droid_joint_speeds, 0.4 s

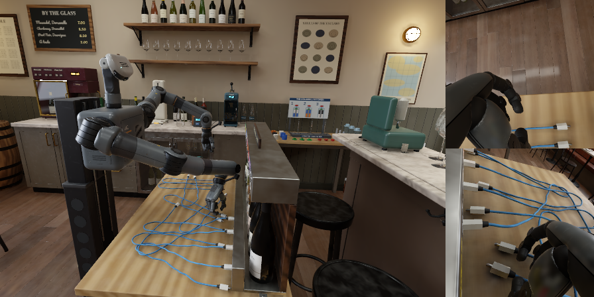R joints 70 5 -77 42 -117 105 4, 520 7 18, 24 -7 -97, -60 -79 -9, 12, tips 18 27 108, 26 66 109, 6 44 75, -13 40 67. L joints 54 117 -79 103 -73 62 -60, 428 469 182, 36 -48 -80, 41 -69 60, 11, tips 17 -27 107, 26 -65 109, 6 -44 75, -13 -40 67. Torso joints 667. Base. Camera 601 -997 636, -7 96 -28, 100 8 2

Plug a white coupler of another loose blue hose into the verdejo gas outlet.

[-0.03, -0.17, -0.02, -0.35, -0.04, -0.13, -0.10, 0.94, 0.000, 0.010, 0.000, 0.001, -0.014, 0.000, 0.000, 0.000, 0.000, 0.000, 0.000, 0.000, 0.00, -0.01, 0.00, 0.00, 0.00, 0.00, 0.00, 0.88, 0.000, 0.000, 0.000, 0.000, 0.000, 0.000, 0.000, 0.000, 0.000, 0.000, 0.000, 0.000, 0.000, 0.000, 0.000, 0.000]
